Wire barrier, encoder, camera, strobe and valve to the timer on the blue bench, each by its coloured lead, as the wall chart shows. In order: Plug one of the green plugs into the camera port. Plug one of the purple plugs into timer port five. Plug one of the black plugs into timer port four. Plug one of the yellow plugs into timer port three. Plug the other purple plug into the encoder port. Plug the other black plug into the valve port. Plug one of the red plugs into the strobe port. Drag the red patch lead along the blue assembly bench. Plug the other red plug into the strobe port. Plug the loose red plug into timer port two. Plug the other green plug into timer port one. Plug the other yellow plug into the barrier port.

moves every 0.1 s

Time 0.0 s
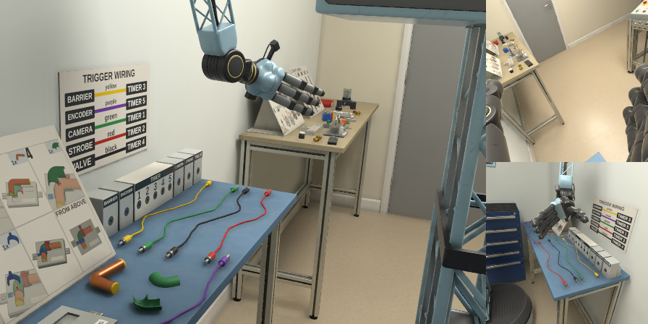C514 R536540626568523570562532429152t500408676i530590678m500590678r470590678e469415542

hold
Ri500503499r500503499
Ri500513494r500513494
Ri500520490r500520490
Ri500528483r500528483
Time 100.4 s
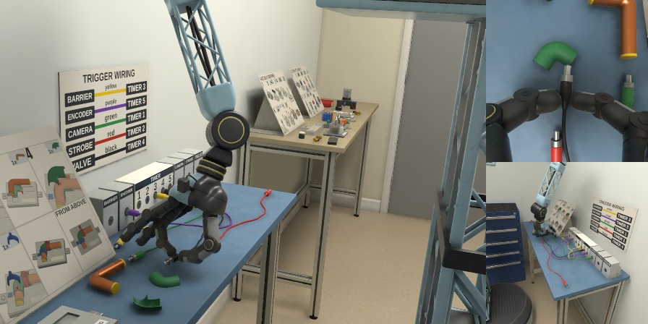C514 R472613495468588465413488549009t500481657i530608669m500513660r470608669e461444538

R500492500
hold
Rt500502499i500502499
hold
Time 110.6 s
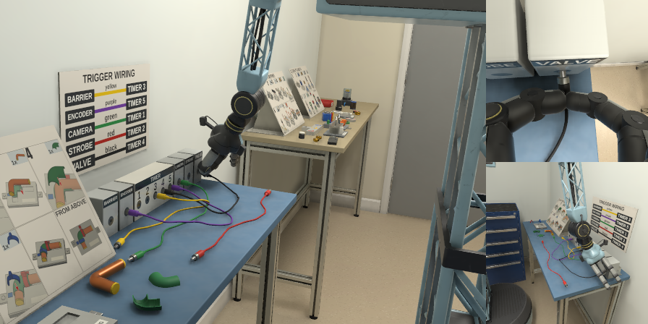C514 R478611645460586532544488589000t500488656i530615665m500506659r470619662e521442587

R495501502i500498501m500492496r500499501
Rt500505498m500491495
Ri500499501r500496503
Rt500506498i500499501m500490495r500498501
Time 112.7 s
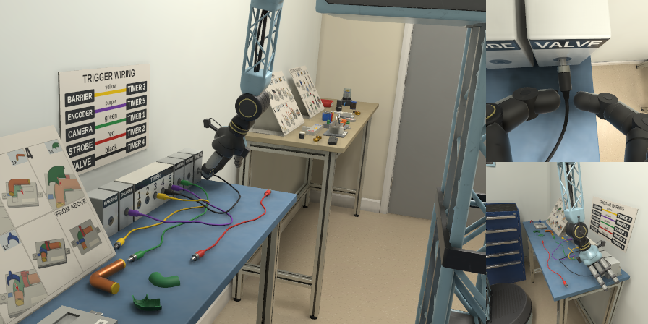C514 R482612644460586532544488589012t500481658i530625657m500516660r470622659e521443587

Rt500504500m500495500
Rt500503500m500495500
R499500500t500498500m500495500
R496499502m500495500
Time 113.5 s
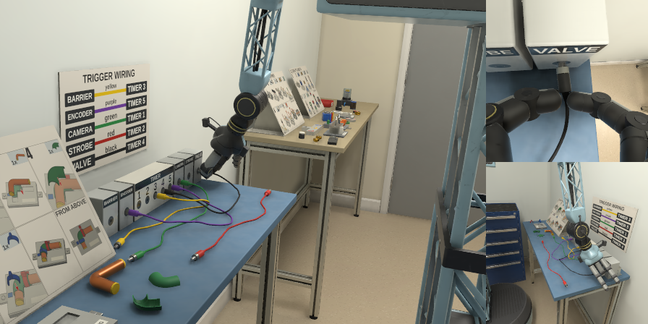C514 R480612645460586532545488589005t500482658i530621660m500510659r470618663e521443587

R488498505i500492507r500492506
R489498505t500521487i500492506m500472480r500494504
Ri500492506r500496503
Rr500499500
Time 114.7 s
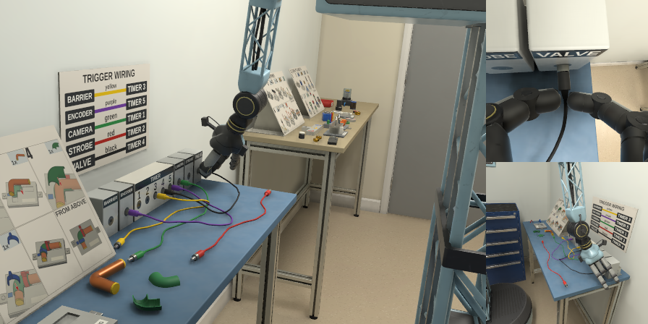C514 R480610645460586533544487589006t500481659i530609670m500510659r470608670e520442587

R511479493504505498500t500495500i500503499m500507501r500503498e465477483
R517475486502515498500t500493500i500509493m500510501r500508494e461472479
R524478481500523499500t500496499i500512491m500509500r500511491e461474477
R526487477499527499500t500499499i500511491m500506500r500511491e461482476
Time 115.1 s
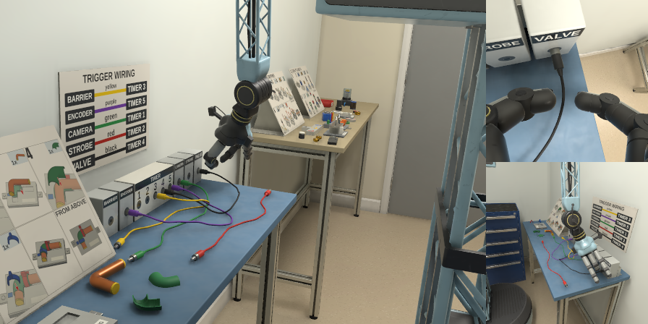C514 R488601639470586542562484577021t500475658i530618663m500520660r470616664e507431579

R528496475499529499500i500508493r500510492e462491476
R528501474499530499500e464499477
R529503474499529500500i500503497r500503497e467502478
R529505474499529500500r500501499
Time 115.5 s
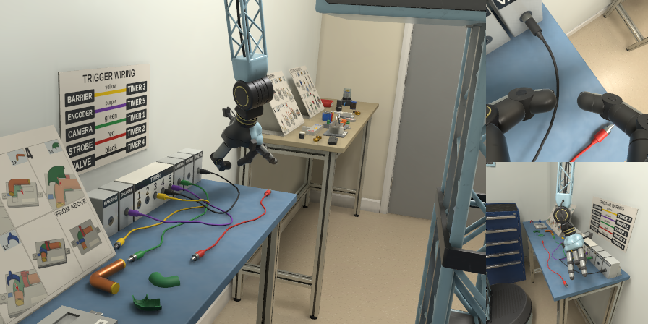C514 R500602630488586549587486547023t500476658i530624658m500522660r470623659e494429571

R529506474499529500500i500501499r500501499
R529507474499529499500r500504496
R529507475499529499500
R528507475499530500500
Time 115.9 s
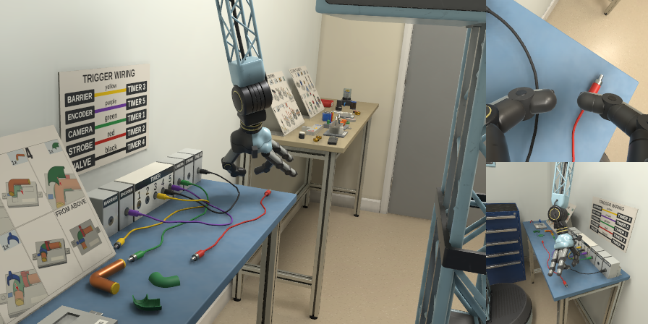C514 R512604620507587549599487510023t500476658i530624657m500522660r470622659e486431565

R527509477499530500500r500504496
R527512480499529500500
R521515488500525500500
R513518499500519500500
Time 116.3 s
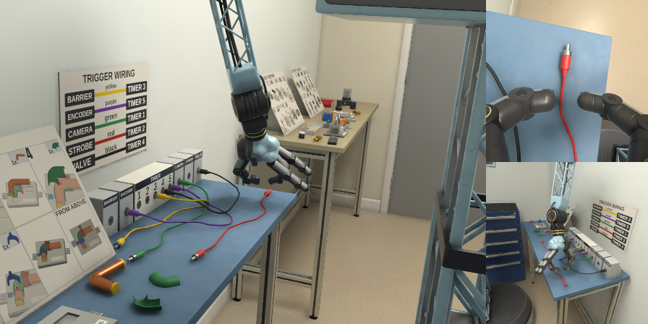C514 R522609613523587543596488473023t500476658i530624657m500522660r470622660e480436561

R506516504499511500500
R502508504
R501502501
hold
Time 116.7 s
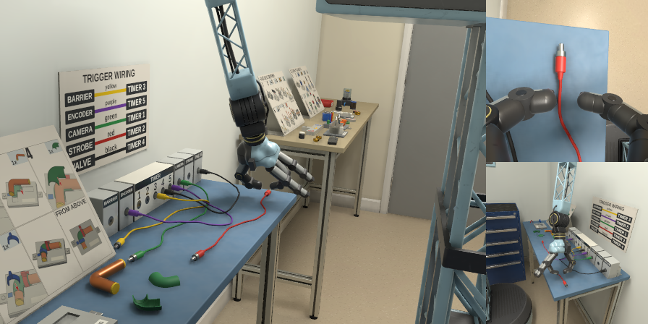C514 R523612615525588540594488467023t500476658i530624657m500522660r470622660e479441560

hold
R501506508
R502511515
R503514517
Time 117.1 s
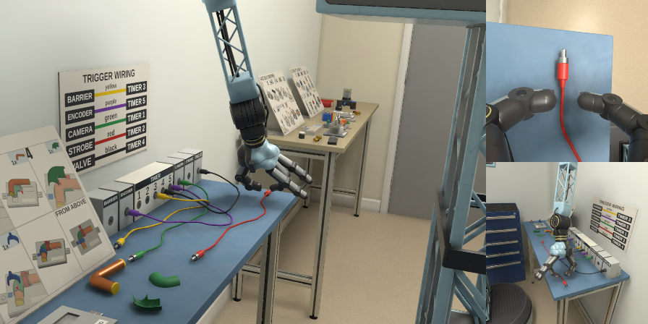C514 R523615618526588540594488467023t500476658i530624657m500522660r470622660e479444560

R503513513
R503511509
R502508507501499500500
R502506504
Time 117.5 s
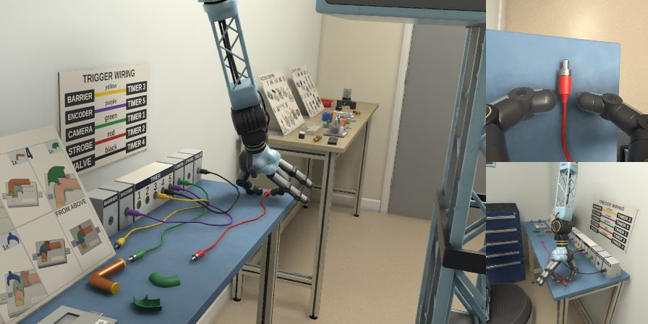C514 R524619622526588541594488468023t500476658i530624657m500522660r470622660e481449562

R500505502e498508498
Re497504497
R500502500
hold
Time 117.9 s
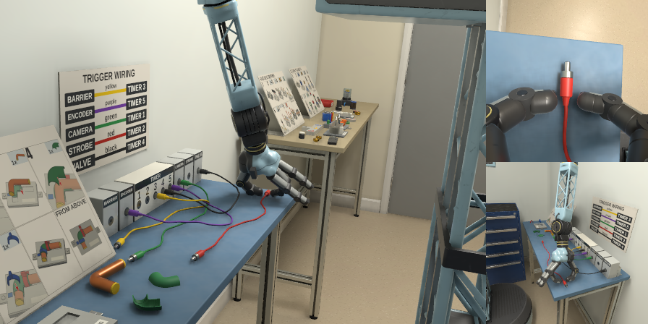C514 R524620623525588541594488468021t500477656i530624657m500522660r470622660e480451562

Rt500499502
Rt500498502
Rt500502501m500497500r500503497
Rt500504501m500495500
hold
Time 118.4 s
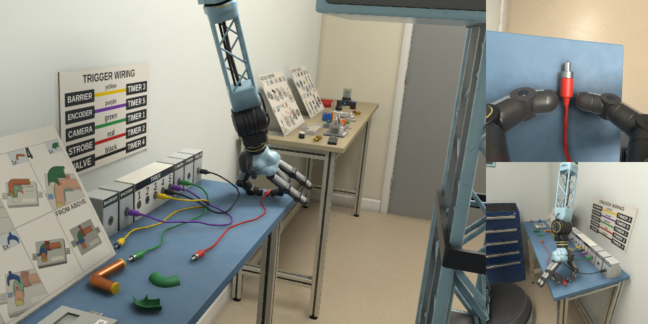C514 R524620623525588541594488468018t500479657i530624657m500520660r470621660e481451562

Rt500503501m500495500
Rt500502501m500495500
Rt500502501m500495500
Rt500503501m500495500
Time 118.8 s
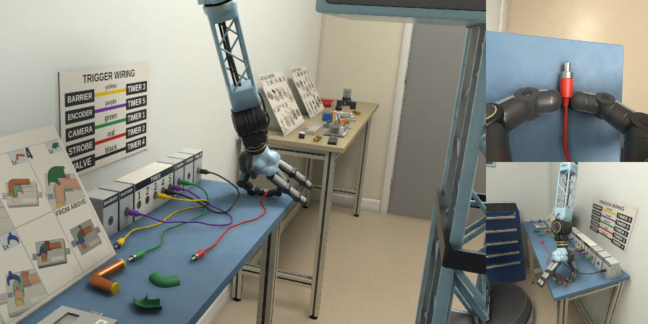C514 R524620623525588541594488468009t500482657i530624657m500514660r470621660e481451562

Rt500499501m500499500
Rt500500499i500498502m500497498r500502498
Rt500501499i500494505m500495497r500498502
R501500499i500493506m500496497r500495504
R500496499t500503499i500492506m500495498r500494504
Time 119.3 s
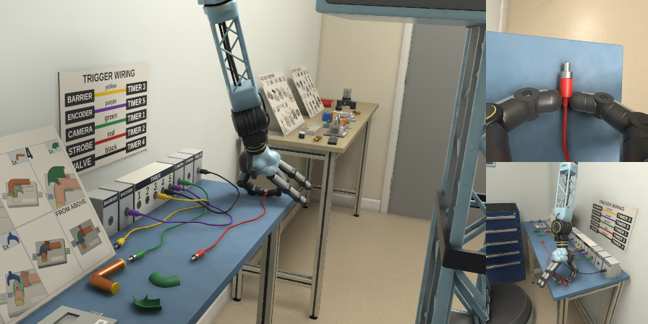C514 R524620623525588541594488468008t500482657i530620661m500513660r470618663e481451562

R500492499i500492506m500496498r500495504
R500489500t500502499i500492506m500498499r500496503
R500487500i500494504r500497502
R500485500i500496503r500501499
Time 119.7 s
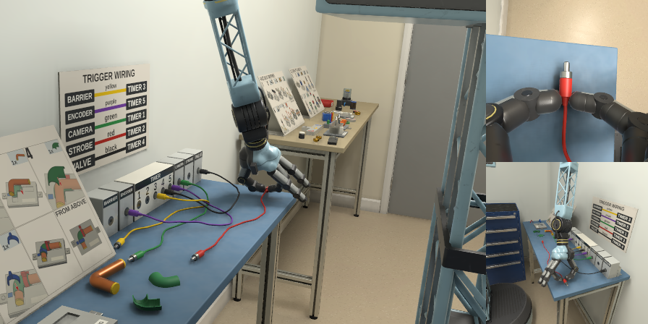C514 R524616623525588541594488468008t500482657i530611668m500513660r470612667e481447562

R500486499i500499501r500501499
Rr500499500
hold
hold
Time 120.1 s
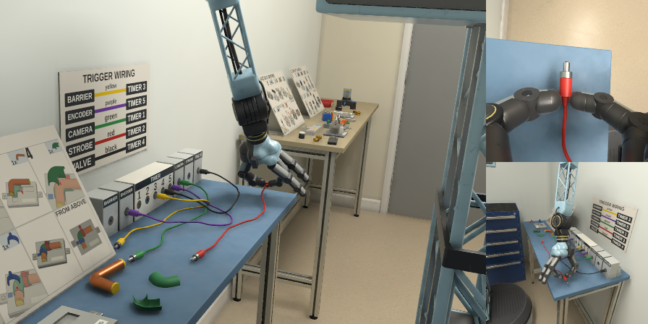C514 R524612622525588541594488468008t500482657i530610668m500513660r470611667e481443562

hold
R495487500500496500500t500503499i500501499m500496499
R489475501500491500500t500505498i500499500m500492497r500499501
R483469502500484500500t500508496i500497502m500487494r500495503
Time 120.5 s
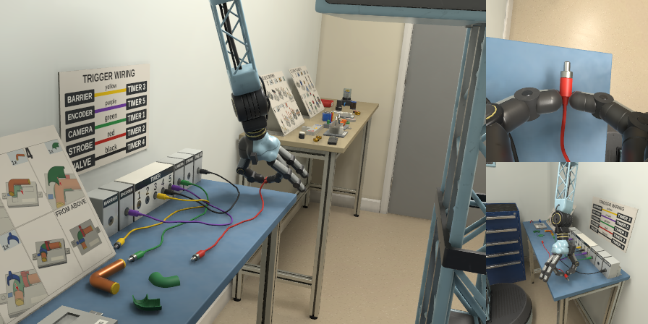C514 R522608623523588543596488473007t500482658i530610668m500513660r470611668e481438562

R480473501500479500500t500509495i500494504m500486492r500493505
R477482501500474500500t500511494i500494504m500484491r500493504
R475491502500472500500i500496502m500483490e518485512
R475499501500471500500t500512494i500499500r500499500e518493513
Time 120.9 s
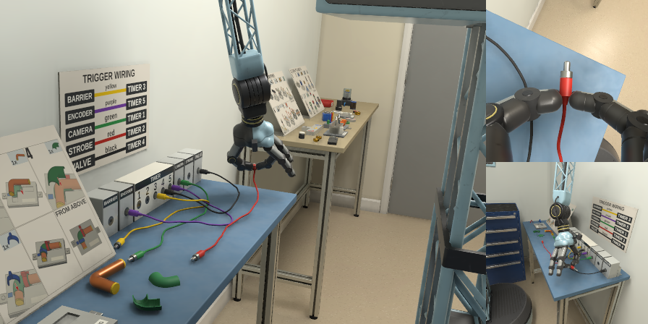C514 R513600623508587548599487506007t500482658i530604672m500513661r470603672e487427565

R474502502500471501500t500512493m500482489e520498515
R475504501500471501500m500481488r500502499
R476505502500471501500t500513492m500480487
R476506502500471501500m500479487
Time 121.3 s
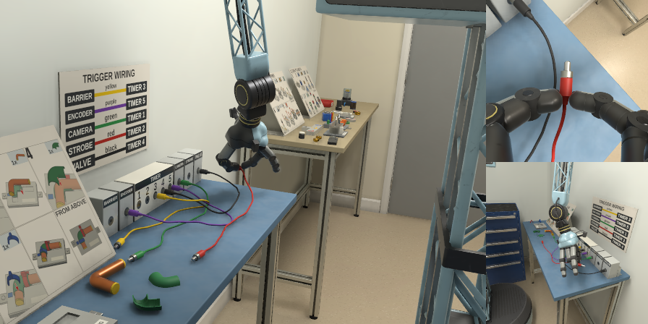C514 R502601624489587547588487545007t500483658i530604672m500513661r470604671e493427570

R476507502500471502500
R476508502500471502500t500514491i500499500m500478486r500499501e526507518
R476509503500471501500e525510517
R474511503499471501500t500515491i500499501m500477485r500498501e526512517
